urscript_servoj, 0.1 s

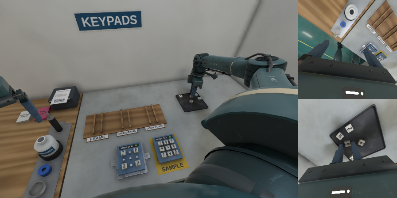R joints 66 73 -84 55 -86 72 115, 411 -638 39, 0 -1 -100, -71 70 0, 26. L joints 100 29 -85 97 -80 99 -111, 452 95 273, 0 0 -100, 0 -100 0, 110. Torso joints 386. Base. Head -39 42. Camera 94 -52 541, 58 -46 -67, -62 -78 0
servoj([1.1438, 1.2806, -1.4620, 0.9529, -1.5002, 1.2547, 2.0056]) # right
rq_move(196) # right
servoj([1.7422, 0.5096, -1.4771, 1.6859, -1.3998, 1.7281, -1.9442]) # left
rq_move(0) # left
set_torso([0.386])
set_base([0.000, 0.000, 0.0000])
set_head([-0.6744, 0.7335])

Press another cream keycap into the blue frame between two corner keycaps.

servoj([1.1429, 1.2812, -1.4630, 0.9574, -1.5021, 1.2530, 2.0085]) # right
